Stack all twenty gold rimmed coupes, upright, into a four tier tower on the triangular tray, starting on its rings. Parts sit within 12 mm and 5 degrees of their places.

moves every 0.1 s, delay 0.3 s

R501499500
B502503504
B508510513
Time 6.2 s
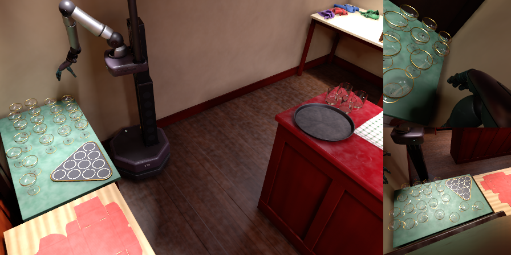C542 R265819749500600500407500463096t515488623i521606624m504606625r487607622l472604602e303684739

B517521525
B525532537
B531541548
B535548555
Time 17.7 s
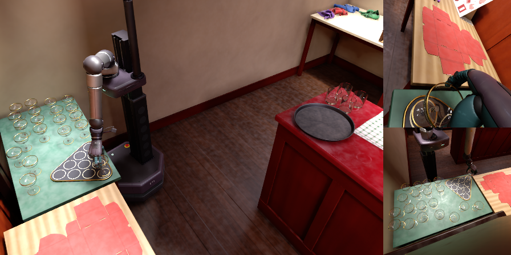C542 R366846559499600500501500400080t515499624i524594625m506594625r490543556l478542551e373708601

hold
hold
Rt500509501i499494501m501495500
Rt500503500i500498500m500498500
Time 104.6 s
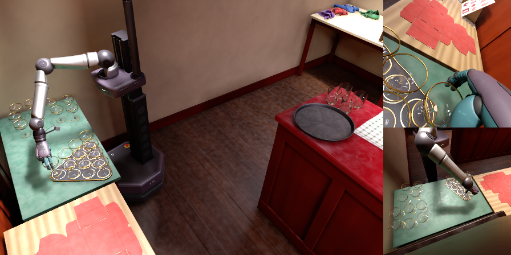C542 R293841554500600500534500406081t515499625i524594626m506595625r490543556l478542551e283737650

R500499502
hold
hold
R500499501
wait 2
R503504502t501512501i499493500r500501500
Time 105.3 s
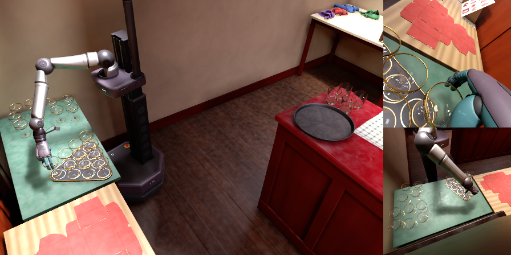C542 R293841554500600500534500406081t515499625i524594626m506595625r490543556l478542551e283737650

R505509504499500500500
R507513505
R506513505
R504511504
R502509503
hold
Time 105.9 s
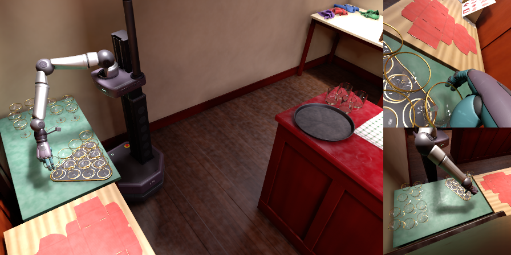C542 R294845555500600500534500406081t516499625i523594625m506594625r490543556l478542551e283739650

R501502501
hold
hold
Rt499506500i500496500m500497500
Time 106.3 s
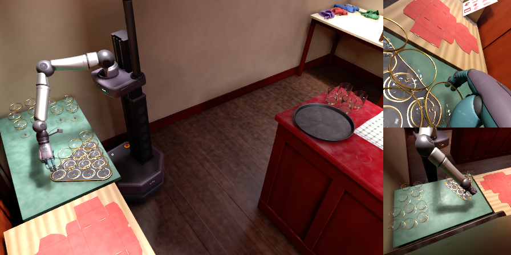C542 R295847556500600499534499406081t516499625i524594625m506594625r490543556l478542551e283741650

R500500501t499500500i500501500m500500501
Rt500498500i500502500m500502500
Rt500496500i500504500m500504500
Rt500491499i500510500m500511500r500499502l500499501
Rt499492499i500509499m500510500r501496504l501497503
Rr500499505l500499504
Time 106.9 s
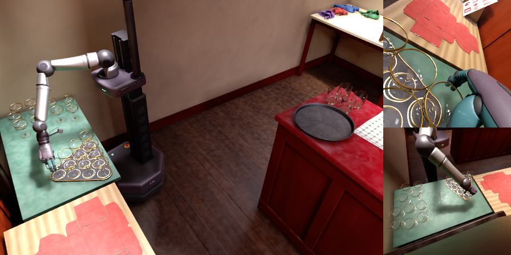C542 R295848556500600500534500406086t516496624i524597625m506597625r490543556l478542551e283741650

Ri500501500r500499503l501499503
Rr500501504l500501504
R500496500l501499504
R500491500r500501503l501499504
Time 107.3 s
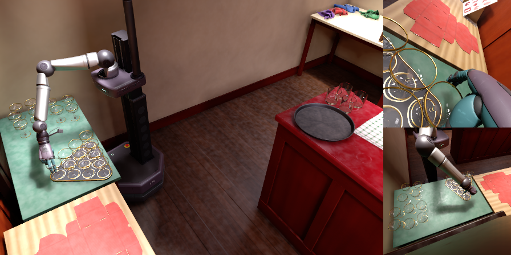C542 R295848556500600500534500406096t515488623i524606624m506606625r490541561l478540555e283741650

R500482502500503500500r500500502l500500502
R499473506500506500500l500500501
R496467516500509500500r500499501
R493467528500511500500
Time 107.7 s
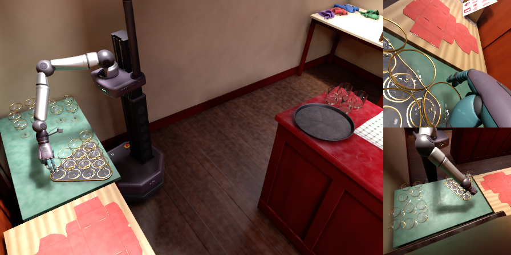C542 R295845556500600500534500406096t515488623i524606624m506606625r490541564l479539559e283739650

R489471542500513500500r500499501
R486477553500514500500
R483482561500514500500
R481487567500514499500
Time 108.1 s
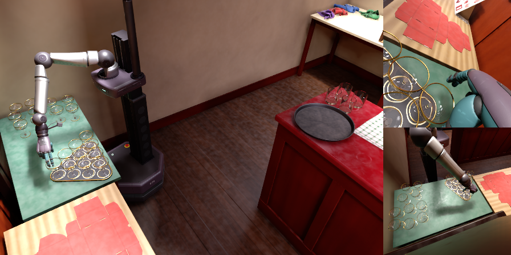C542 R293835563500600499523499403096t515488623i524606624m506606625r490540566l479539560e283724655

R480490570500514499500
R480493572500514499500
R481494572501513500500
R481496572501513500500
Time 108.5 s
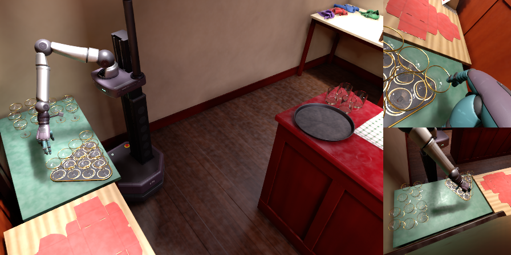C542 R287830583500600499507499400096t515488623i524606624m506606625r490540566l479539560e283713671

R481497572501513500500
R480498572500514500500
R480499572500514500500
R480499572500514500500
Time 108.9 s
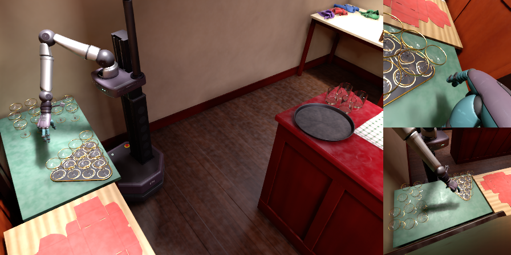C542 R281829604500600499493499400096t515488623i524606624m506606625r490540566l479539560e284709685

R481500572501514500500
R481501572501514500500
R481502572500514500500
R481503572500514500500
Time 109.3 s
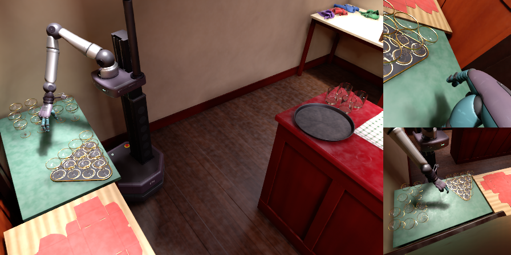C542 R273828630500600499475499403096t515488623i524606624m506606625r490540566l479539560e290708711

R481504572500513500500
R481506571501513500500
R481510570501514500500
R482515567500514500500
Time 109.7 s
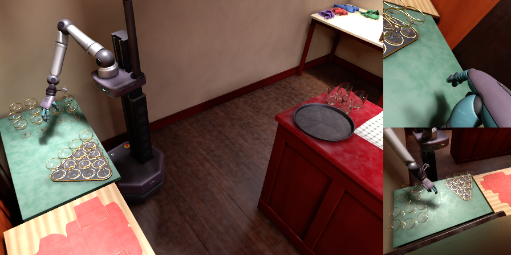C542 R266829654500600499460499408096t515488623i524606624m506606625r490540566l479539560e301711732

R483520562500514500500
R485526555500513500500
R488527544501512500500
R492525530501509500500
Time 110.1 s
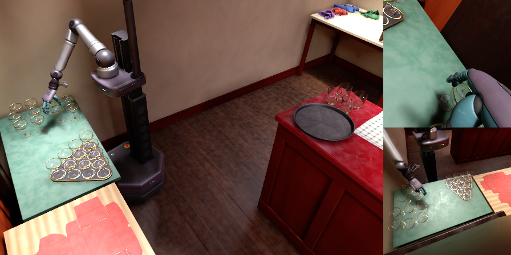C542 R260834676500600499447499416096t515488623i524606624m506606625r490540566l479539560e312718747

R496518518501506500500
hold
R500504503
hold
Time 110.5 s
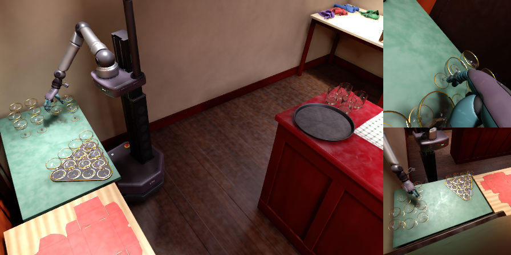C542 R256842688500600500437500422096t515488623i524606624m506606625r490540566l479539560e316726752

hold
hold
hold
hold
R501499498
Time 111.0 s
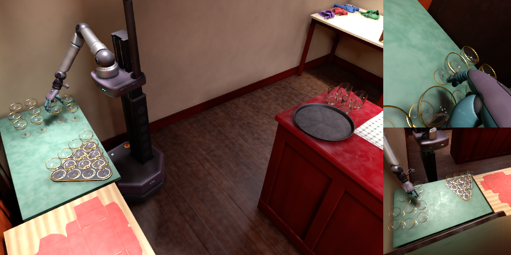C542 R256843689500600500436500423096t515488623i524606624m506606625r490540566l479539560e316726752

hold
R502499498
hold
R501500499
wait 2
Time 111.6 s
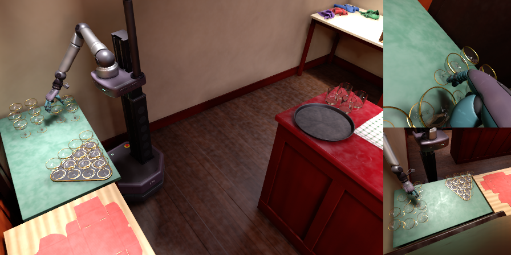C542 R256843689500600500436500423096t515488623i524606624m506606625r490540566l479539560e316726751

R501511500t500511501i500486501m500488500
R501521500
R501522500500501501500t500507501i500494500m500489500
R501514500t500499500
R501506500t500504501i500497501m501500500
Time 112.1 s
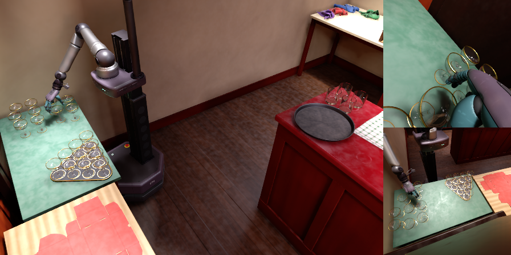C542 R256846689500600500437500423084t515496624i524594625m506597625r490540566l479539560e315729752

R501503500500500500500t500510501i500494501m500499500r500500498l500500498
Rt500515502i499492501m500496500r500500497l501500497
Rt500513501r500500497
Rm500495500r500500497l501501497
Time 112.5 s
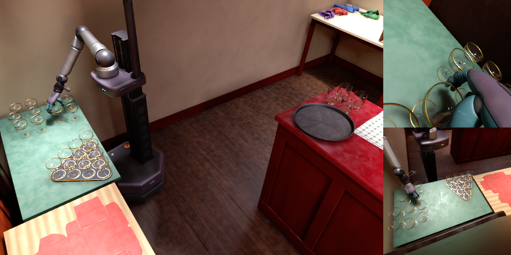C542 R256850689500600500436500423083t515497624i524594626m506594625r490540566l479539559e314732752

Rr500500497
Rr500500497l500500498
Rr500500497l500500498
R500497498
R498492495r500501497l500501498
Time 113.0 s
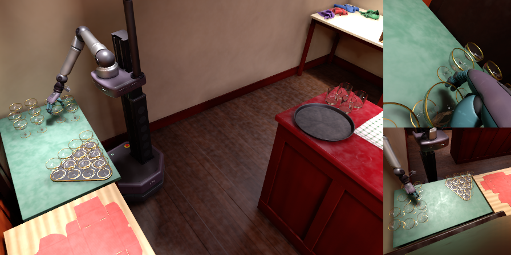C542 R256850689500600500436500423081t515498624i524594626m506594625r490540561l479540555e315732752

R495482490500499500500
R493468485500498500500
R495455478500497500500t501512501r499501499l500501499
R500444472500495500500
